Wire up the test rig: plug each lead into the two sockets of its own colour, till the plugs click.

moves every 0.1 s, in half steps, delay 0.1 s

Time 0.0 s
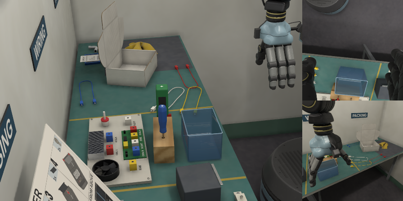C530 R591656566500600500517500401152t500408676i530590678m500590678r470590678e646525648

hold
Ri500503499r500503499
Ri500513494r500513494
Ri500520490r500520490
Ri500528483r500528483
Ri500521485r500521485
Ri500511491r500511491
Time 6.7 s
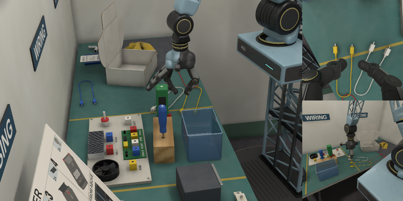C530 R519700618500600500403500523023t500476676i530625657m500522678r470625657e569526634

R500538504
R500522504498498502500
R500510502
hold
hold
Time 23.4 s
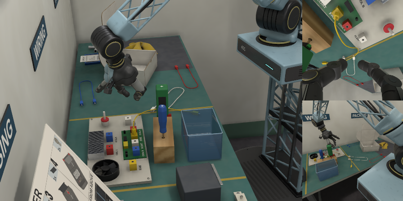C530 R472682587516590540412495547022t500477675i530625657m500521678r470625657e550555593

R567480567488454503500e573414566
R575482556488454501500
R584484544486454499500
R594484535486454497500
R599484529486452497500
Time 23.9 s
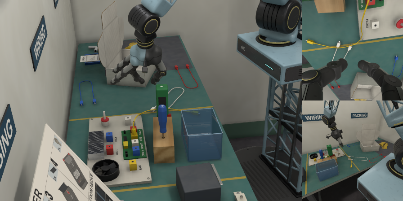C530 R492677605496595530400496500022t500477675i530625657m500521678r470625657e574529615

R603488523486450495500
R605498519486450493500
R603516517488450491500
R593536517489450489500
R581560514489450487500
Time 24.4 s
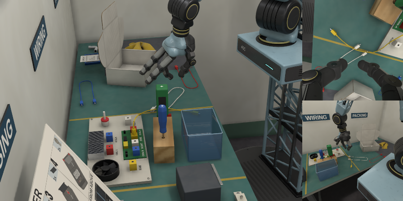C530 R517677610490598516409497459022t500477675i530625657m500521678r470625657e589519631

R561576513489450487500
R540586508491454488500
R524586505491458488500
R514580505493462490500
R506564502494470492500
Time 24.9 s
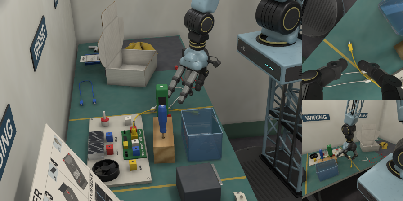C530 R532697612496600503436500423022t500477675i530625657m500521678r470625657e578522632

R502544500496480494500
R500526500496488496500
R500510500498494498500
R500502500
hold
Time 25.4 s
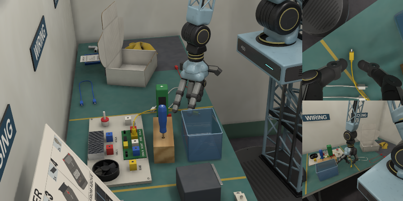C530 R533707612500600500451500413022t500477675i530625657m500521678r470625657e564528632

hold
R498510504
R496520504
R494532504500498500500
R494538504500496500500
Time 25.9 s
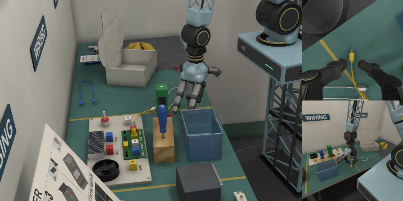C530 R533710612500600500451500413022t500477675i530625657m500521678r470625657e562530631

R496538504
R498534502
R500526502
R500516502
R500506500
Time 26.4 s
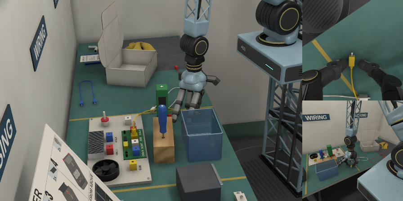C530 R532719613500600500453500412022t500477675i530625657m500521678r470625657e552537626

hold
R502504500t500502500m500497500
Rt500504500m500496500
hold
R500504500m500496500
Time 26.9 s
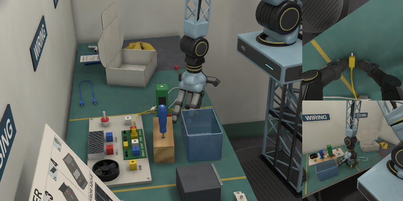C530 R532719613500600500453500412019t500478675i530625657m500520678r470625657e552537626

Rt500504500m500496500
Rm500496500
Rt500504500m500496500
Rt500504500m500495500
Rt500505500m500500501
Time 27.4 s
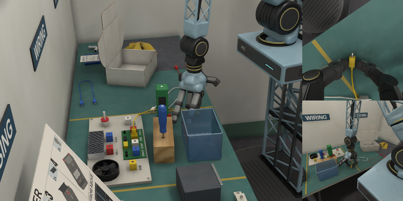C530 R532719613501600500453500412012t500479676i530625657m500515678r470625657e552537625

Rt500502499m500497499
Rt500506497i500496504m500492496r500496504
Rt500509496i500493506m500486494r500493506
Rt500510496i500493506m500487494r500493506
R500506498t500509497i500492506r500492506
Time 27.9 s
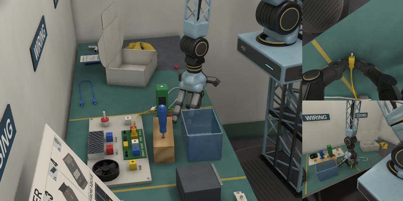C530 R532719613501600500453501412009t500480675i530621660m500512677r470621660e552537625

Ri500492506r500492506
Ri500492506r500492506
R500508498i500492505r500492505
Ri500492505r500492505
hold
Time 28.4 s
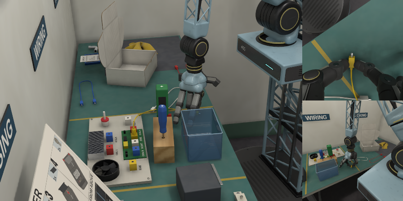C530 R532720613500600500453501412008t500481675i530608670m500512677r470608670e552537625

Ri500493504r500493504
hold
hold
R498500498498506500500i500497501r500497501
R494488498498516500500
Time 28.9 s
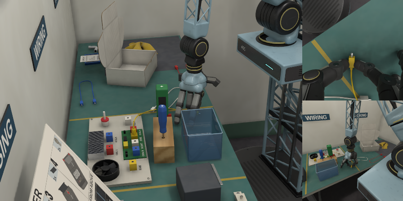C530 R532720613501600501453501412008t500481675i530600674m500512677r470600674e552537625

R484470497496532498500i500497501r500497501
R472454495496546498500i500496501r500496501
R458454490496554496500
R449462485496556496500
R441470485494556496500
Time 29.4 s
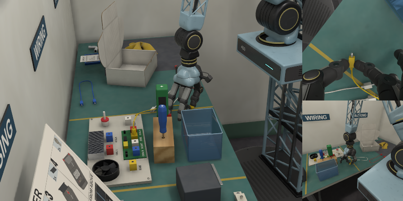C530 R526711612502600498427500432008t500481675i530595676m500512677r470595676e557533631

R437474485494556498500
R437478485494558498500
R437482483494558498500
R435486485494556500500
R435488483494556500500
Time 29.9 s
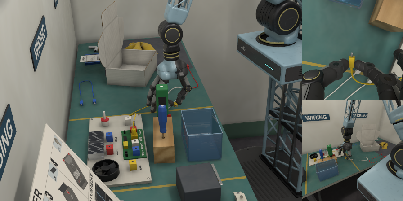C530 R508704607502600491401500484008t500481675i530594676m500512677r470594676e556533632

R437490483494558502500
R437492483494556502500
R437492483494556504500
R435492483494556504500
R437494481494556504500
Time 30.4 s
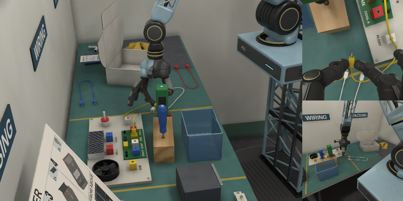C530 R492702603496599486405500532008t500481675i530594676m500512677r470594676e554535628

R437496483496558504500
R435498483496558506500
R437502481496556506500
R437506481496556506500
R441510481498554506500
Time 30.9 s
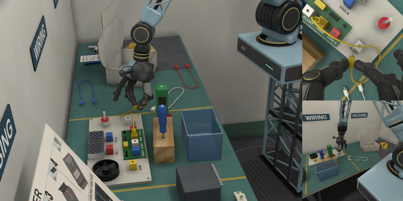C530 R474701599485598487435501576008t500481675i530594676m500512677r470594676e552540618

R453518484498546506500
R467522488500538506500
R480520497500526504500
R492514496500516504500
R500508500
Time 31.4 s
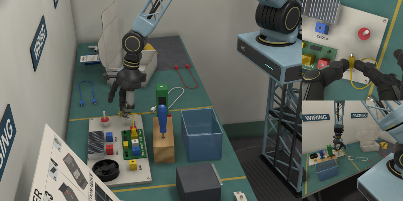C530 R463705595478597493470500595008t500481675i530594676m500512677r470594676e550548605

hold
R500500500
hold
R500498500500498500500
R500490500500492500500
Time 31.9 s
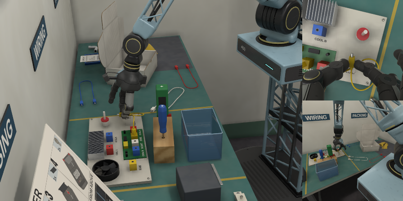C530 R462707595477597493473500596008t500481675i530594676m500512677r470594676e550548603

R500478500500484500500
R500462496500470500500
R502448492500456500500
R503438484498446500500
R503438476498444500500
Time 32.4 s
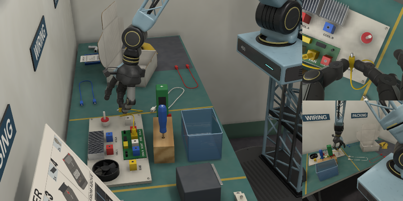C530 R463699594478597489452500588008t500481675i530594676m500512677r470594676e551543611

R506444464500444498500e512478533
R510452452500442498500e509486520
R511462442500442500500
R511470440500444500500
R511480436498444500500
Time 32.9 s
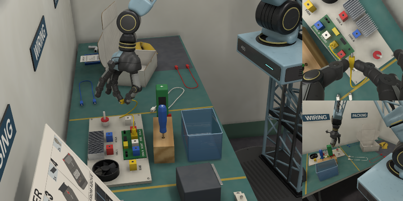C530 R465685583487597479414499551008t500481675i530594676m500512677r470594676e554538619

R511488432498444498500
R513494435500444498500
R513496433500442500500
R514500431498442500500
R512504430498444500500
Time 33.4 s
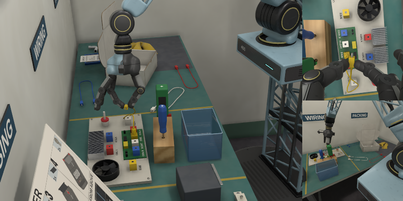C530 R468682565500597476400500500008t500481675i530594676m500512677r470594676e550541619

R512508430498444500500
R514510431498444500500
R513514433500444500500
R513518433500444500500
R513524435500444500500
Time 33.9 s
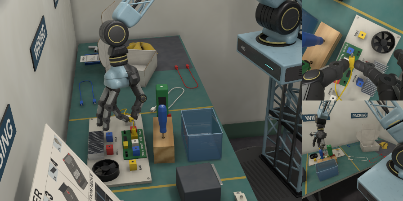C530 R472684547512597479414500449008t500481675i530594676m500512677r470594676e542549614

R513530437498444500500
R511538440498444500500
R511546446500444500500
R510552456500446500500
R508556468498448502500
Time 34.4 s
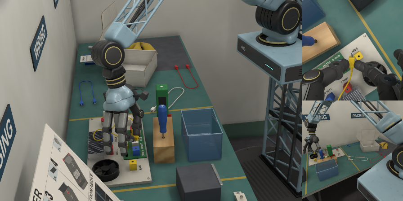C530 R475693530522597488452500412008t500481675i530594676m500512677r470594676e533564604

R505552480498454502500
R503546488500462500500
R500532494500474500500
R500518498500486502500
R500506500500494502500
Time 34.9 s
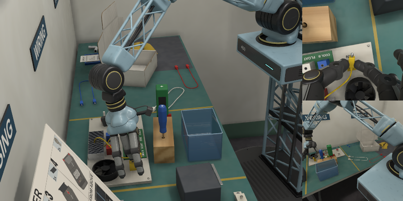C530 R476706525524597497491499400008t500481675i530594676m500512677r470594676e527577598

hold
hold
hold
hold
hold
R502502502
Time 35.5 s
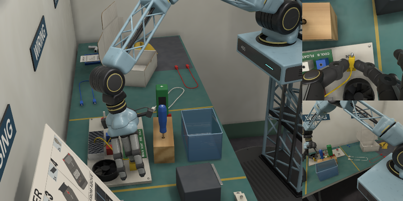C530 R476706525524597498492499400008t500481675i530594676m500512677r470594676e527577598

R504504502
R504508500
R502512500
R502514500
R504514500500500498500
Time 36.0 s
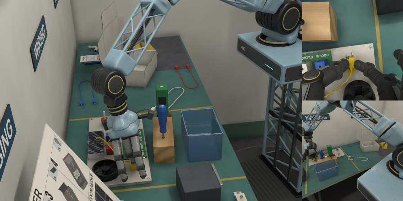C530 R477709525524597498492499400008t500481675i530594676m500512677r470594676e527578597

R506512500500500494500
R506512500499500488500
R504514500499500482500
R502514500499500480500
R500516500499500482500
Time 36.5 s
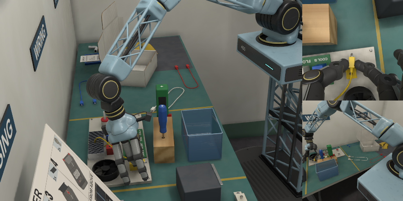C530 R478712525533594497492500400008t500481675i530594676m500512677r470594676e523583598

R498514500499500484500
R498508500
R498504500500500496500
hold
hold
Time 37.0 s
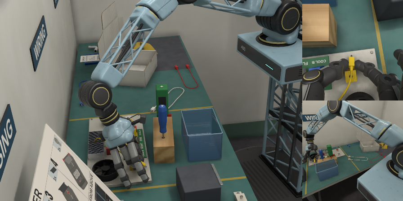C530 R478714525542591497493500400008t500481675i530594676m500512677r470594676e518591598

hold
hold
R506488500t500518493i500505498m500474487r500505498
R510478499t500530484i500506498m500457472r500506498
R510476499500500508500t500537478i500503499m500449461r500503499
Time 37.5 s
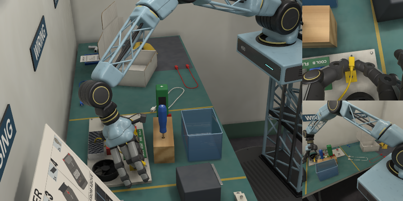C530 R479712525542591497492500400007t500482675i530597675m500512677r470597675e519591598

R506482500499502516500i500499501m500449461r500499501
R506478500500504530500i500496502m500448461r500496502
R506470502500504544500
R506464500501506552500t500535480
R504462502501506556500
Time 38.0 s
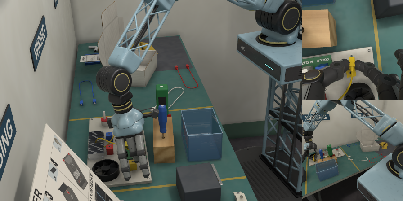C530 R480706525517598496490498401005t500483674i530596676m500512677r470596676e529574598

R494472502501506558500e596422473
R488484501503508556500e584448468
R484498501503508550500e574472454
R484506499504506544500e573488442
R490508499502504532500e563498443
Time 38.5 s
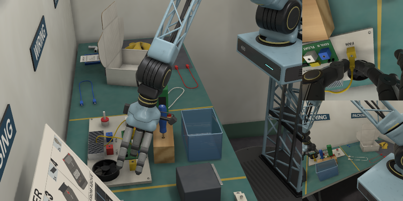C530 R476702525470595499485494401005t500483674i530596676m500512677r470596676e551556590

R494508500501502522500e550504452
R496504500501500512500e534504470
hold
hold
hold
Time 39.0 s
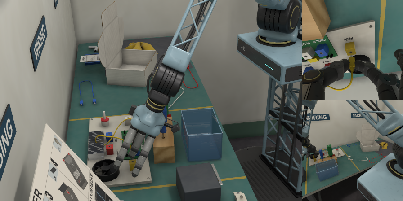C530 R475703525457590500484493402005t500483674i530596676m500512677r470596676e561556581

hold
R504506502504500506500
R504510502505500510500
R506510498504500508500
R502506500
R500508502
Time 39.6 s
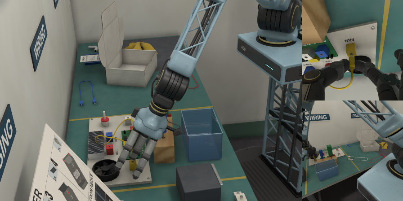C530 R475705525453588503485495401005t500483674i530596676m500512677r470596676e566558576

R500508500
R498508500
R496506502
R496506504
R494506502
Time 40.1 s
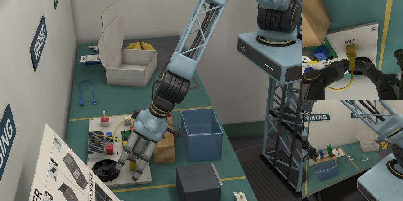C530 R475706525453588502485494401005t500483674i530596676m500512677r470596676e566559574

R496506502
R500508502
R502510500
R502512502
R500512502
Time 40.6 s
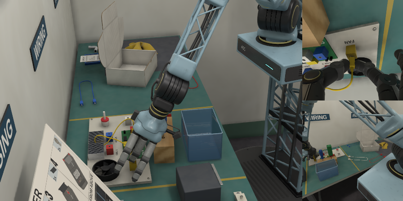C530 R475707525453588502485494401005t500483674i530596676m500512677r470596676e566560574

R500514502
hold
hold
hold
hold
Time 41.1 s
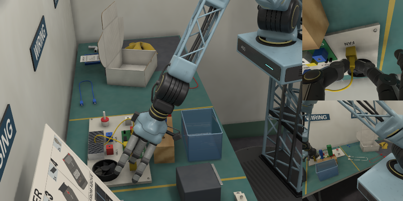C530 R475708525453588502485494401005t500483674i530596676m500512677r470596676e566561573

R500514502
R502520502
R502522500
hold
hold
R500508500
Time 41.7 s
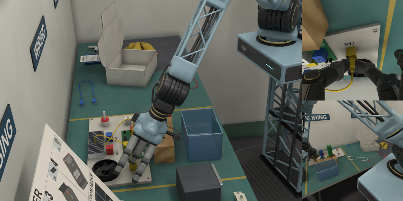C530 R475709525452588502485494401005t500484674i530596676m500512677r470596676e566561573

R500496500
R500496500
R500496500
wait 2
R500502500t500519491m500470484
R500506502t500501500m500499500
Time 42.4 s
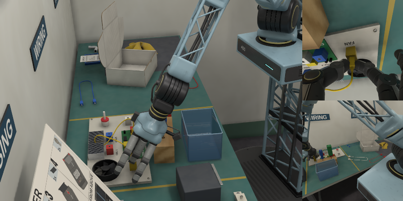C530 R475708525453588503485495401005t500483674i530596676m500512677r470596676e565561573

Rt500499500m500500501
Rm500500499
R500504500t500499500m500499499
R500500500m500499499
R500498500t500496500m500502500
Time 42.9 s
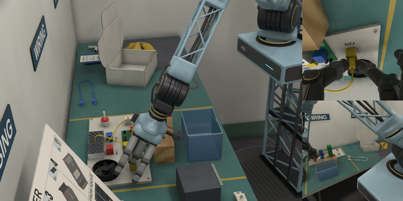C530 R475709525453588503485495401011t500481675i530596676m500515677r470596676e565561573

R500496500m500503500
R502492500m500503499
R504486500i500510495m500504500r500510495
R508476500t500499501i500517490m500504501r500517490
R510470501500502500500i500522486r500522486
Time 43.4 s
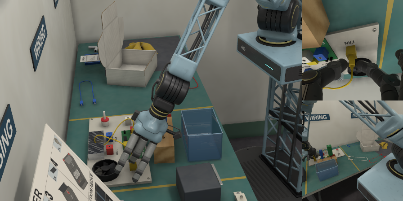C530 R475707525453588503485495401018t500477675i530601674m500519677r470601674e566560574

R506468502500508498500i500516489r500516489
R496464506500516496500i500512491m500501500r500512491
R481452521498528492500i500507494m500501500r500507494
R472440541499540490500
R463444564497550488500
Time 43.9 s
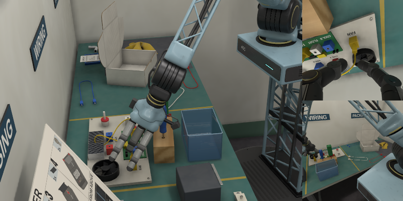C530 R474696528457590509469495405021t500477676i530623659m500521678r470623659e566555579

R458458578495554488500
R455474590495554488500i500501499r500501499
R461484596495554488500
R471490601491556488500
R481496603491556490500
